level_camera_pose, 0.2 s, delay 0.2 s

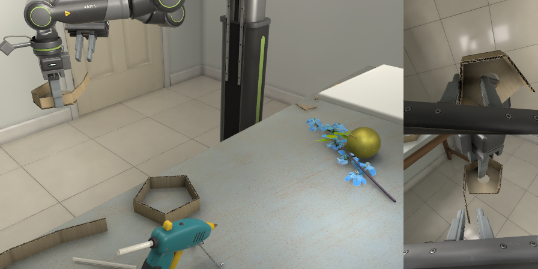R -329 322 1044, -3 71 -71, -100 0 4, 20. L -361 383 884, 0 100 0, -43 0 90, 35. Camera 445, 0 48 88, 100 0 0
R418581511497571429400500504020 L410596471500600500457500590035

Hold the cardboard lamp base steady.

L405596474500600500465500594033
